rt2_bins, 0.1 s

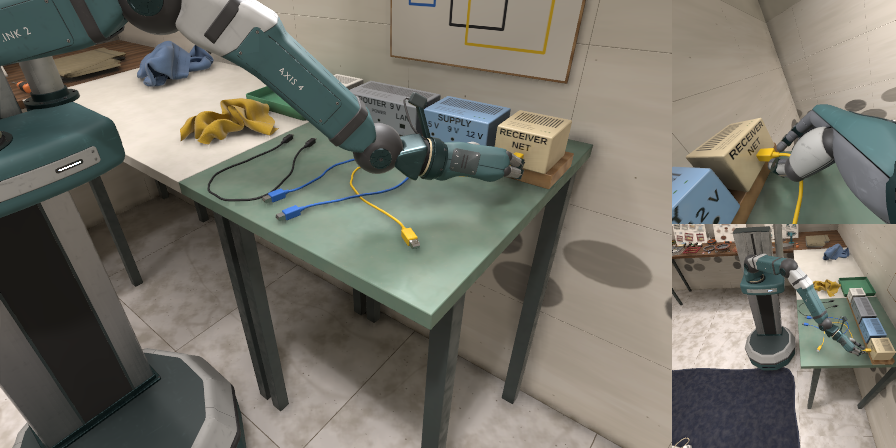R 595 625 53, 7 90 -44, 99 -4 9, 6, tips 15 31 124, 16 61 126, 6 43 74. Base. Camera 867 -57 417, -59 58 -56, 73 68 -7

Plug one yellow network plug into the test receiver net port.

0 128 128 128 128 128 128 254 128 130 128 128 126 128 128 128 128 128 128 128
